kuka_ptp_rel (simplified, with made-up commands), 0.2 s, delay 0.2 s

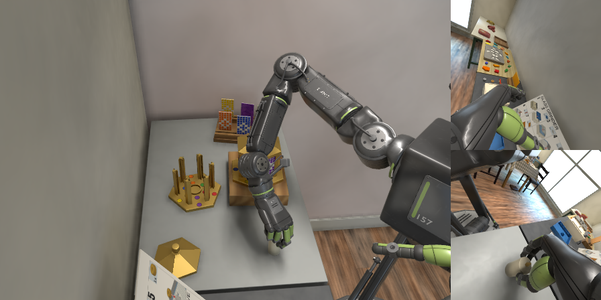R joints 51 108 -80 128 125 -47 -86, 236 -341 68, 6 -1 -100, 13 99 0, 30, tips 15 23 125, 24 67 126, 6 67 125, -10 41 66, -22 39 59. L joints 112 27 -68 121 -124 99 -19, 459 1 477, 60 -70 -38, -71 -69 16, 96, tips 15 12 123, 21 -106 124, 4 -106 125, -13 -107 122, -28 -104 102. Torso joints 395. Base. Camera 832 53 985, -54 -54 -65, -71 71 0

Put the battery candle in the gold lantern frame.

R: PTP_REL {A1 0.18, A2 0.61, A3 1.19, A4 0.46, A5 -0.10, A6 -0.94, A7 1.59}
R: GRIP(13.1)
R: SET_index({index_x -0.1, index_y -1.3, index_z -0.4})
R: SET_middle({middle_x 0.0, middle_y -1.5, middle_z -0.3})
R: SET_ring({ring_x 0.0, ring_y 0.0, ring_z -1.6})
R: SET_little({little_x 0.5, little_y 1.1, little_z -2.1})
L: PTP_REL {A1 -0.01, A2 0.06, A3 0.02, A4 0.05, A5 0.02, A6 0.00, A7 0.00}
